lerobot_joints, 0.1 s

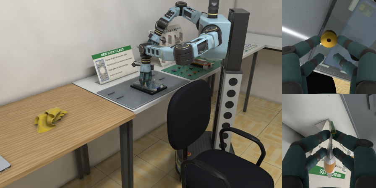R joints 117 53 -118 129 73 -60 -34, 466 -138 152, 44 16 -88, -40 92 -4, 0, tips 19 -4 129, 19 9 129, -19 13 129, -19 -11 130. L joints 76 58 -87 109 -100 84 -50, 448 235 53, 0 0 -100, -20 -98 0, 24, tips 19 20 131, 19 -20 131, -19 -17 130, -19 16 131. Torso joints 663. Base. Camera 301 1733 685, 11 -90 -43, -99 -12 0
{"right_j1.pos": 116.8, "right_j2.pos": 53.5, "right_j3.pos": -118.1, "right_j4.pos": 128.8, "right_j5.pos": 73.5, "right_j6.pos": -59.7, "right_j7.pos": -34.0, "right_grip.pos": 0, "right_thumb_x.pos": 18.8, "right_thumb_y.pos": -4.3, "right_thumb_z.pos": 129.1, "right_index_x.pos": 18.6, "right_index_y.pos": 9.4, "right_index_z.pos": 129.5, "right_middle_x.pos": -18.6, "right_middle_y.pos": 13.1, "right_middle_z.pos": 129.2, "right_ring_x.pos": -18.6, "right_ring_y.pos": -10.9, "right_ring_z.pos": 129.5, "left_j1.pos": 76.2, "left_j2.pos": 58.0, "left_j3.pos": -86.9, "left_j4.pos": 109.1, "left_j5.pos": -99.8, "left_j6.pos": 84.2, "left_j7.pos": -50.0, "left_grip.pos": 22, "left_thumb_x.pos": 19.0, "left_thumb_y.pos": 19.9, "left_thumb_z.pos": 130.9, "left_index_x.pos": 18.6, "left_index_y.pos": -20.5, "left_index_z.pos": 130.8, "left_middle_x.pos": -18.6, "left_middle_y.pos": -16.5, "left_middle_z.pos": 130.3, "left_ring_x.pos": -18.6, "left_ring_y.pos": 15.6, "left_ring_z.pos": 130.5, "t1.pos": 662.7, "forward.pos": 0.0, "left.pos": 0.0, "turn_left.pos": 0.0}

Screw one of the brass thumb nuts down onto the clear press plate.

{"right_j1.pos": 116.7, "right_j2.pos": 53.5, "right_j3.pos": -118.1, "right_j4.pos": 128.8, "right_j5.pos": 73.5, "right_j6.pos": -59.6, "right_j7.pos": -34.0, "right_grip.pos": 0, "right_thumb_x.pos": 19.0, "right_thumb_y.pos": 5.7, "right_thumb_z.pos": 124.1, "right_index_x.pos": 19.6, "right_index_y.pos": -6.6, "right_index_z.pos": 121.5, "right_middle_x.pos": -17.6, "right_middle_y.pos": -4.9, "right_middle_z.pos": 120.2, "right_ring_x.pos": -17.6, "right_ring_y.pos": 7.1, "right_ring_z.pos": 120.5, "left_j1.pos": 76.2, "left_j2.pos": 58.0, "left_j3.pos": -86.9, "left_j4.pos": 109.0, "left_j5.pos": -99.8, "left_j6.pos": 84.2, "left_j7.pos": -50.5, "left_grip.pos": 5, "left_thumb_x.pos": 19.0, "left_thumb_y.pos": -2.1, "left_thumb_z.pos": 120.9, "left_index_x.pos": 18.6, "left_index_y.pos": 11.5, "left_index_z.pos": 114.8, "left_middle_x.pos": -18.6, "left_middle_y.pos": 11.5, "left_middle_z.pos": 115.2, "left_ring_x.pos": -18.6, "left_ring_y.pos": -13.4, "left_ring_z.pos": 114.5, "t1.pos": 662.8, "forward.pos": 0.1, "left.pos": 0.1, "turn_left.pos": 0.0}
